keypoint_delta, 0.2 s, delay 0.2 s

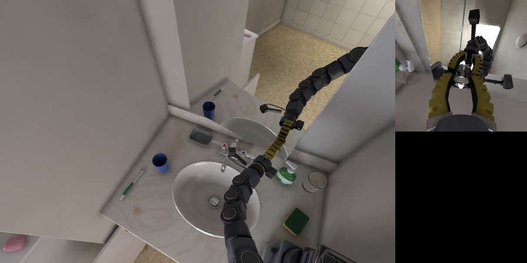R 207 558 285, 69 14 71, 10 -99 10, 31. Camera 616, -6 84 54, 100 7 0

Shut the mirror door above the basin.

R525499536505488497502513495
